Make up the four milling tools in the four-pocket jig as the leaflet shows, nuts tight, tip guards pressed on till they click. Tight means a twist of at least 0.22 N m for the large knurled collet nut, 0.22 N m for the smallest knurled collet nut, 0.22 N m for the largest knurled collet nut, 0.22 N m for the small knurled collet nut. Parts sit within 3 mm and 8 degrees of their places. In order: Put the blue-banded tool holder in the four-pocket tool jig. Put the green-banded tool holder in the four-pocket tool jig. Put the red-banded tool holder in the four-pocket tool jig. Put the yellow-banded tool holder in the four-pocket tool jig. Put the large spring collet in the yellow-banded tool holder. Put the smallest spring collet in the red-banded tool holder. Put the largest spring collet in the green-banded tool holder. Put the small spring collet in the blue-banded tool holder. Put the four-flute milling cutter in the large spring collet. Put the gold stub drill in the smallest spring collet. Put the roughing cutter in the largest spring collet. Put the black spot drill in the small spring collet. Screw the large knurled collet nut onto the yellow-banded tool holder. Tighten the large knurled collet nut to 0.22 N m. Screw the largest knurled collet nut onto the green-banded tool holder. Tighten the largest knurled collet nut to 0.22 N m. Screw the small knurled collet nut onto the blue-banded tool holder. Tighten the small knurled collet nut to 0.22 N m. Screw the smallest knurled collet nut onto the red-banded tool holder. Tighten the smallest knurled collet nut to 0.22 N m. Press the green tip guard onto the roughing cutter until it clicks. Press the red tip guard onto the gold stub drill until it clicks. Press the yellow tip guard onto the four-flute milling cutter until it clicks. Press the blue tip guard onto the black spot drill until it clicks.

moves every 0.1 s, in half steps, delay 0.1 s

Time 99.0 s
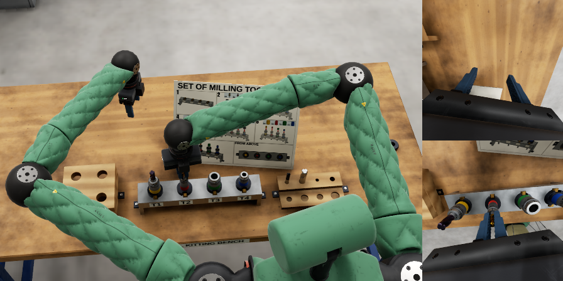C555 R476865474500600500598500522009e598790502 L431872547500600500518500598065e381807431

hold
R504498497500500500515
hold
hold
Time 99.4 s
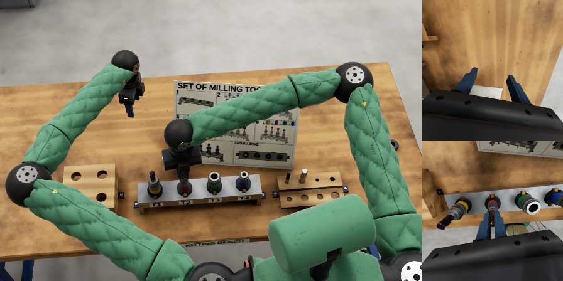C555 R476865474500600500598500522009e598790502 L431872547500600500518500598065e381806431

hold
hold
R502496498
R502486498
R502462498
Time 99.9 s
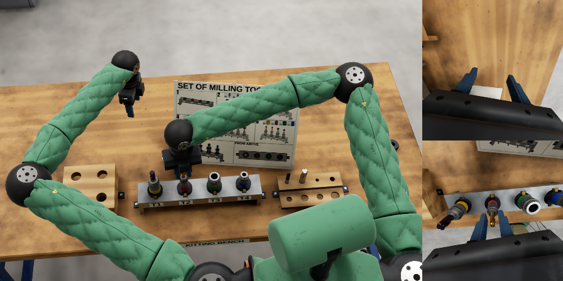C555 R476865474500600500598500522024e598790502 L431872547500600500518500598065e381806431

R504442499500500500505
R510430500500502500500
R529436501500502500516
R560462507500502500500
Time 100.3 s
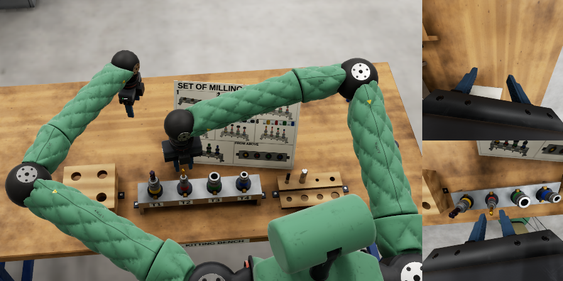C555 R478852475500600500598500521039e600784500 L431872547500600500518500598065e381806431

R586488513
R598510514500502500500
R602520514500504500500
R602524514
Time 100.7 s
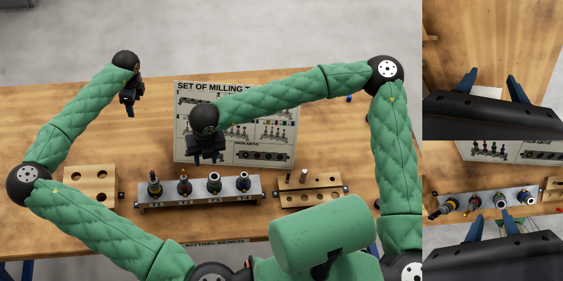C555 R497852478500600500598500520040e617783501 L432872547500600500518500598065e381806431

R600524512500502500500
R602524512
R602524514500502500500
R605526515500504498500e599522488
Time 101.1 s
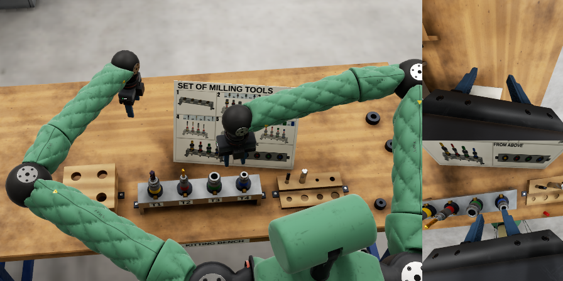C555 R518857481499600501598501518040e640787501 L431872547500600500518500598065e381807430

R606524515
R602522514500502500500
R602524514500502500500
R600524514500502498500
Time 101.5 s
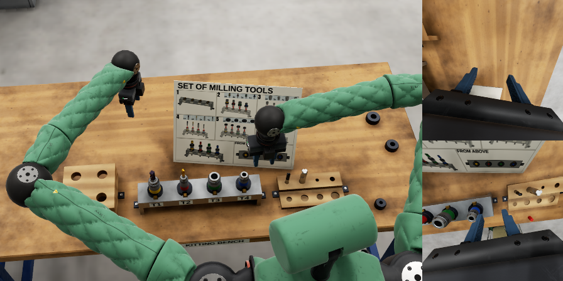C555 R541864485499600500599501516040e663791497 L431872547500600500518500598065e381807430

R602526514e597532466
R604528513500502500500e598530457
R596530513500504500500e586530458
R581540511
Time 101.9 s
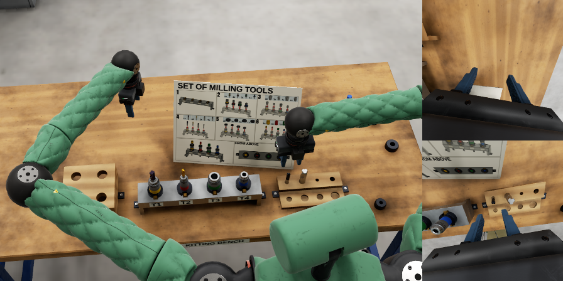C555 R564870488500600500599500514040e686797488 L431872547500600500518500598065e381807430

R558544507
R533540504
R514530499
R506512499
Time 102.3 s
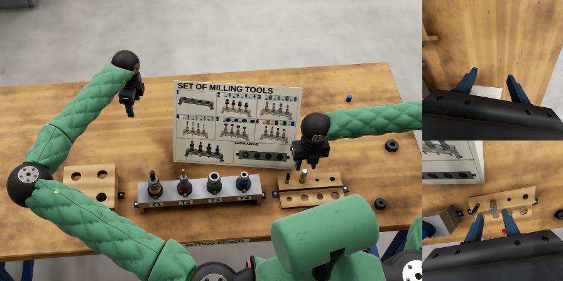C555 R574879490500600500599500513040e698804482 L431872547500600500518500598065e381807430

hold
hold
hold
R502516498
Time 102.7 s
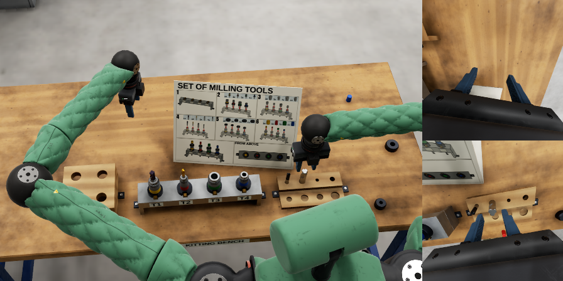C555 R575880490500600500599500513040e699805482 L431872547500600500518500598065e381807430

R500536500
R502544500
R502542498e492522510
R501534496
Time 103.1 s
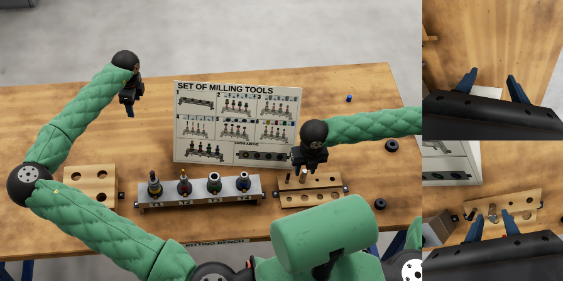C555 R575888490500600500599500513040e698809483 L431872547500600500518500598065e381807430

R502522498
R502510498
hold
hold
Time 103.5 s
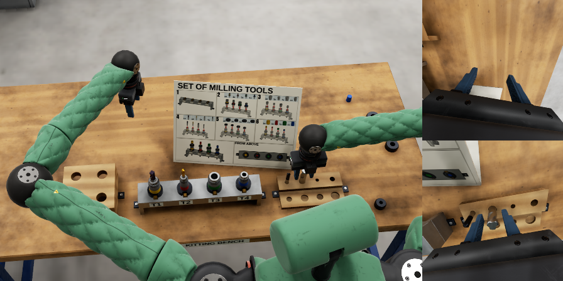C555 R575893490500600500599500513040e698811484 L431872547500600500518500598065e381807430

R502498498500500500460
hold
hold
hold
hold
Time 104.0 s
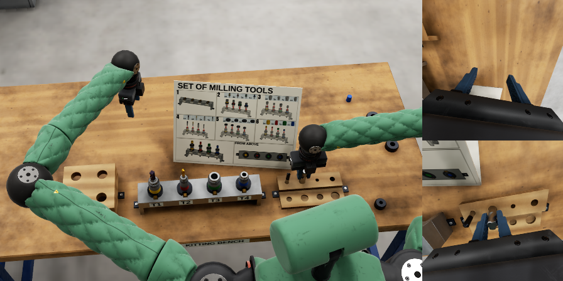C555 R575893490500600500599500513020e698811484 L431872547500600500518500598065e381807430

hold
R502482500
R502458500
R497430496
R489406496e490456500
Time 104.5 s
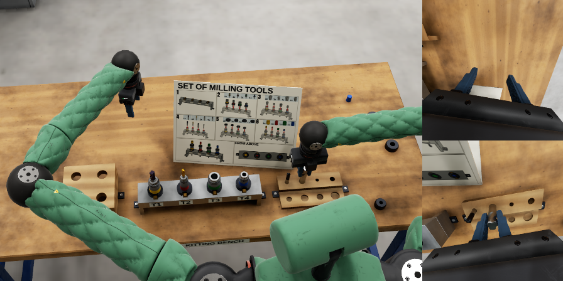C555 R575887490500600500599500513020e698810483 L431872547500600500518500598065e381807430

R472398493e473444507
R451408489e451450521
R430424485e429458534
R414436484e410458541
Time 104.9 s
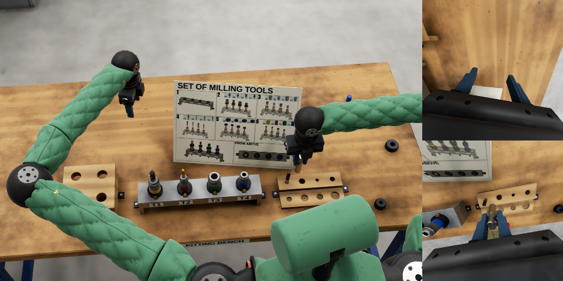C555 R566867488500600500599500513020e693798484 L431872547500600500518500598065e381807430

R405452481
R405464479
R403470479
R398472478
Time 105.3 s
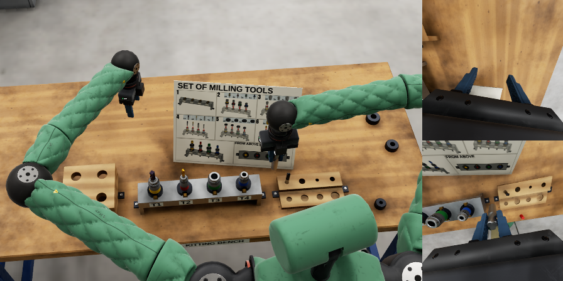C555 R545858485501600500599499513020e672789493 L431872547500600500518500598065e381807431

R401474480e391482528
R401472480e392480522
R398472478
R400476478
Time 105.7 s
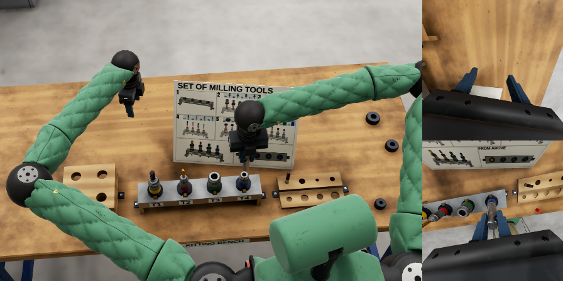C555 R522852480501600500599499513020e648783498 L431872547500600500518500598065e381807430

R409486480
R422502484
R445518488
R474526493
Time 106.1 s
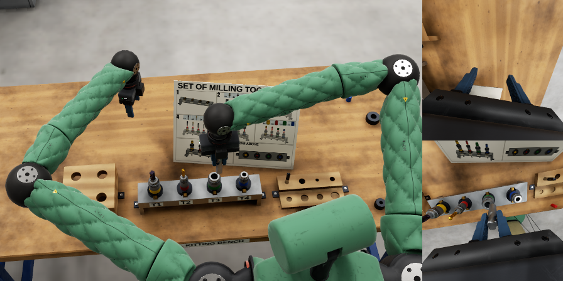C555 R502852477501600500599499513020e627781501 L431872547500600500518500598065e381807431

R495522497
hold
hold
hold
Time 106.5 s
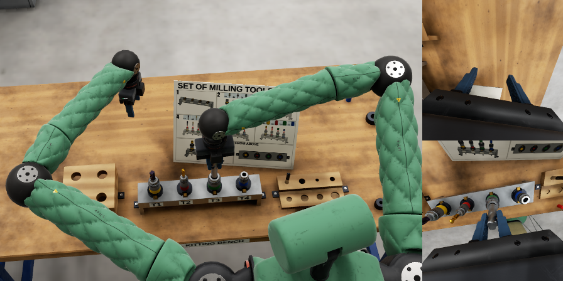C555 R500856476500600500599500513020e623784502 L431872547500600500518500598065e381807431

hold
R502498498
R502504498
R502506498
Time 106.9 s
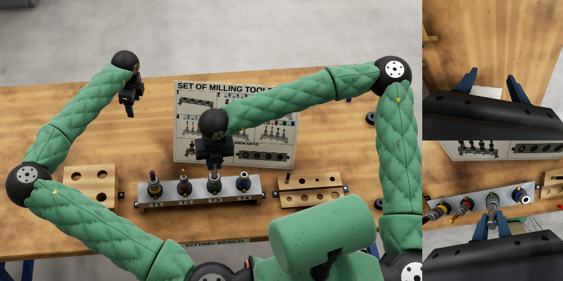C555 R500856476500600500599500513020e622784502 L431872547500600500518500598065e381807430

R502506498
R504506497
R504508497
R502508498
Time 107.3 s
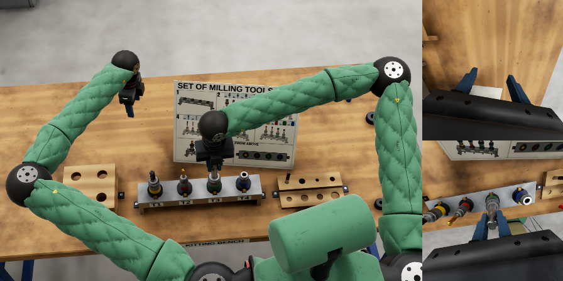C555 R500859476500600500599500513020e622785502 L431872547500600500518500598065e381807431

R502508498
R502506498
R502506498
R502506498
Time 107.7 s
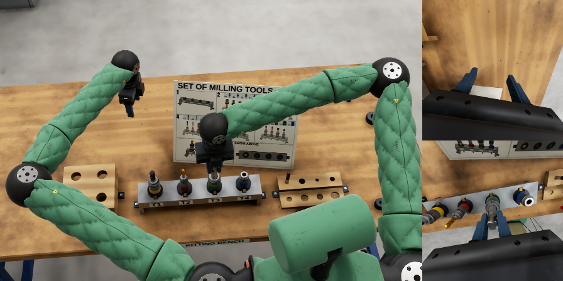C555 R500861476500600500599500513020e622786503 L431872547500600500518500598065e381807431

R502506498
R502506498
R502508498
R502508498
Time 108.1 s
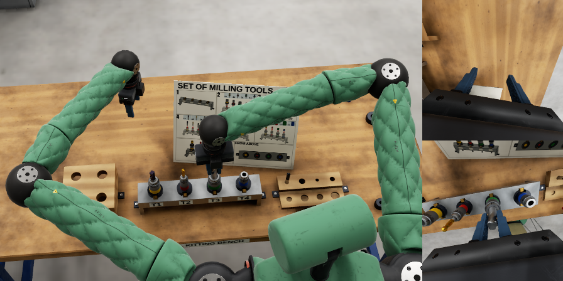C555 R500863476500600500599500513020e622787503 L431872547500600500518500598065e381807431

R502506498
R502506500
R502506500
R502506498
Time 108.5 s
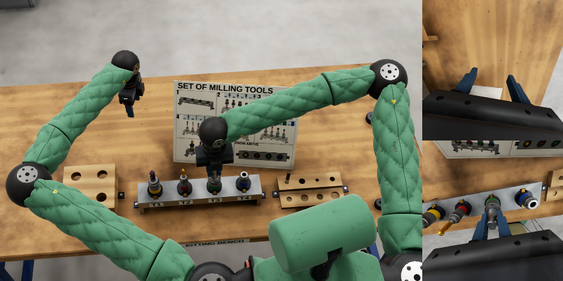C555 R500866476500600500599500513020e621789503 L431872547500600500518500598065e381807431

R502506498
R502508498
R504506497
R502496498
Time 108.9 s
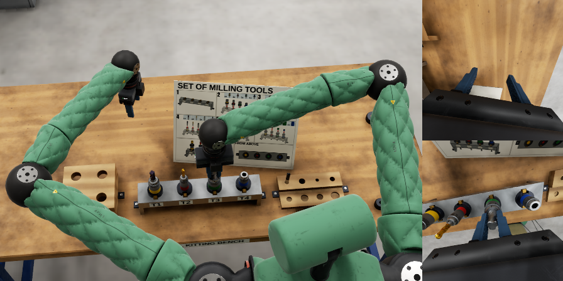C555 R500867476500600500599500513020e621790504 L431872547500600500518500598065e381807431

hold
hold
hold
hold
hold
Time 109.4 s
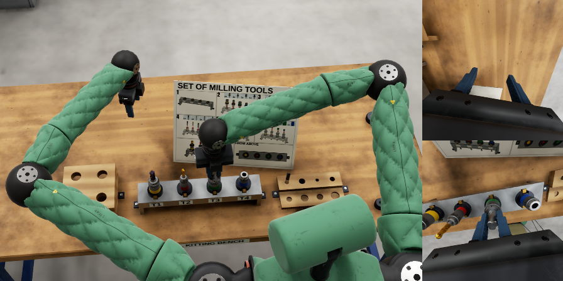C555 R500867476500600500599500513020e621790504 L431872547500600500518500598065e381807431

R504498497500500500514
hold
hold
hold
R502486498
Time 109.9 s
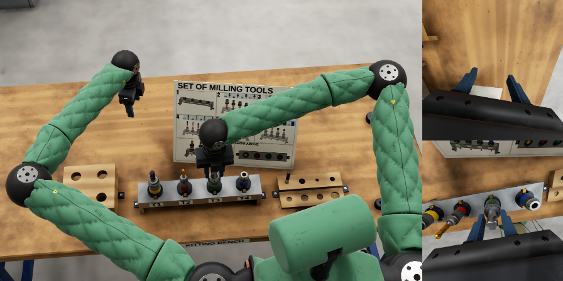C555 R500868476500600500599500513034e621790504 L431872547500600500518500598065e381807431

R502462498
R504442499
R510432500
R527440503
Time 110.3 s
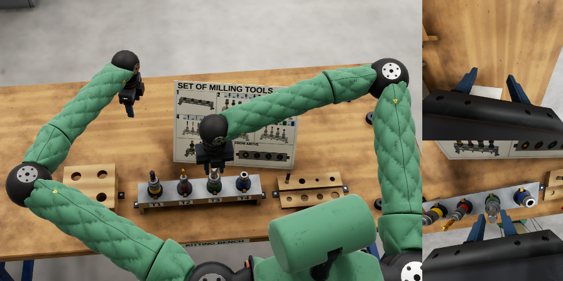C555 R500861476500600500599500513034e622787503 L431872547500600500518500598065e381807431

R556468508
R582498513
R597522519
R597534519
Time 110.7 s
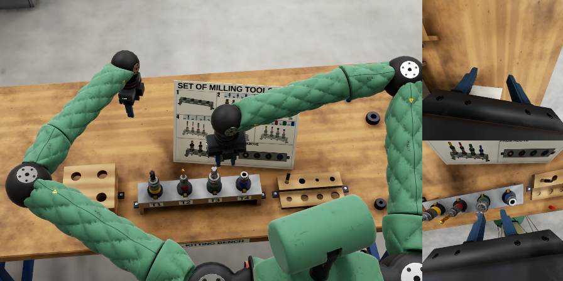C555 R511854479500600500599500513034e635784501 L431872547500600500518500598065e381807431

R599538516
R597538517e593530487
R597536517
R597538517
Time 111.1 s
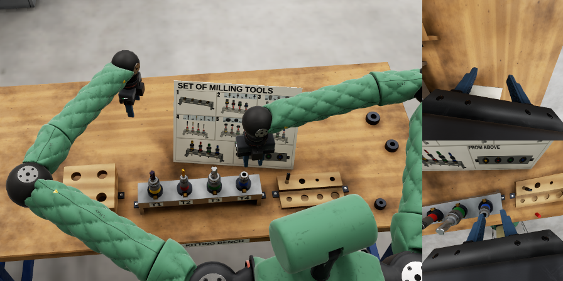C555 R533862483500600500599500513034e657790498 L431872547500600500518500598065e381807430

R599540516
R593544517
R578550514e569540477
R557552510e548536485
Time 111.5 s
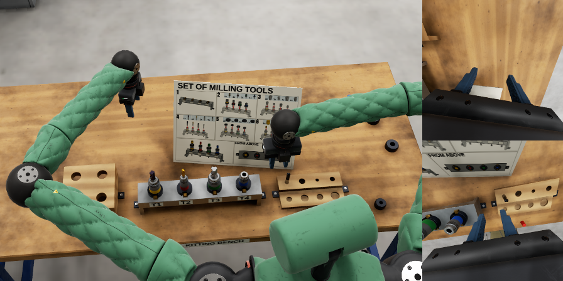C555 R553872487500600500599500513034e678798492 L431872547500600500518500598065e381807430

R529542505e522530496
R512530500
R504512499
hold
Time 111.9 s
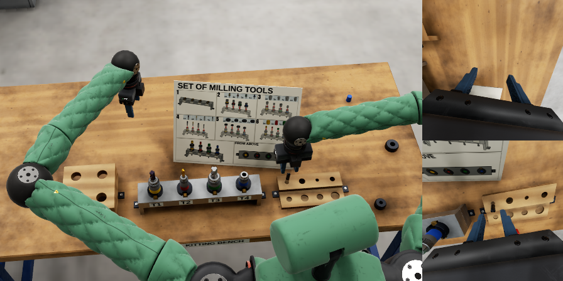C555 R561882489500600500599500513034e685803490 L431872547500600500518500598065e381807430

R504498497
hold
hold
R502516498
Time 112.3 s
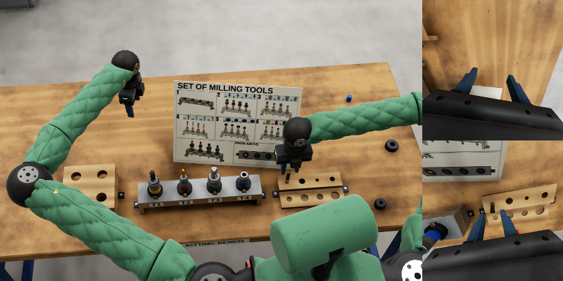C555 R562882489500600500599500513034e685803490 L431872547500600500518500598065e381807430

R502536498
R502544500
R502540500
R502532498
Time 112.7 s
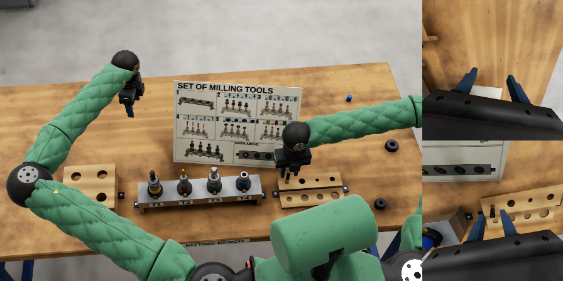C555 R562889489500600500599500513034e685808491 L431872547500600500518500598065e381807430

R502524498e495516507
R502510498e497508505
Re493504503
hold
